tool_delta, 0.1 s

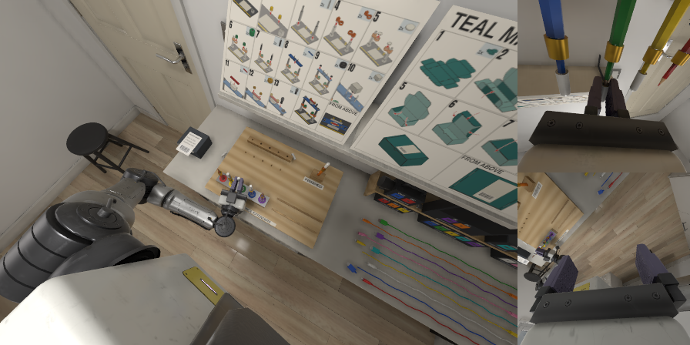R 348 218 -143, 0 100 0, 50 0 -87, 94. L -77 641 211, 24 -1 97, -97 0 24, 11. Base. Head 37 69. Camera 813, 0 93 36, 100 0 0

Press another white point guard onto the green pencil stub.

R500500500 L509500500500500500489 B500500500
